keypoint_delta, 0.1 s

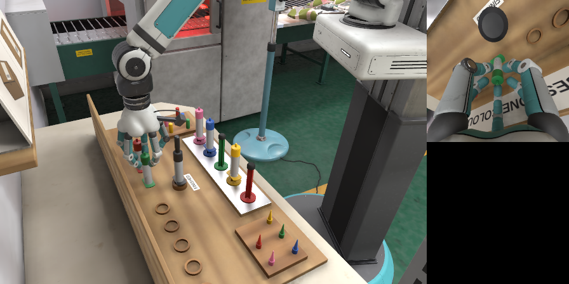R -168 489 646, 0 100 0, -89 0 -46, 37, tips 0 -27 147, 25 -8 146, 16 22 146, -16 22 146, -26 -8 146. Base. Camera 588, 1 56 83, 100 -1 0

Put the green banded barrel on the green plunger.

R500500500504499502496499498t500500500i500500500m500500499r500500499l500500500 B500500500
